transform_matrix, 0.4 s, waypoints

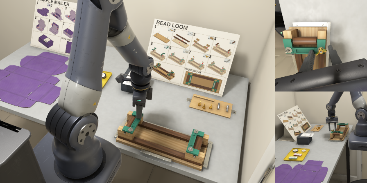R 356 -85 93, -1 0 -100, 96 29 -1, 39. Base. Camera -317 -341 789, 72 28 -64, 38 -92 2
matrix: -0.291 0.957 -0.006 0.356 0.957 0.291 -0.001 -0.085 0.001 -0.006 -1.000 0.093; gripper: 0.039
base: 0.000 0.000 0.000

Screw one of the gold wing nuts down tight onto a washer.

matrix: -0.863 0.506 -0.009 0.356 0.506 0.863 0.003 -0.086 0.009 -0.002 -1.000 0.092; gripper: 0.000
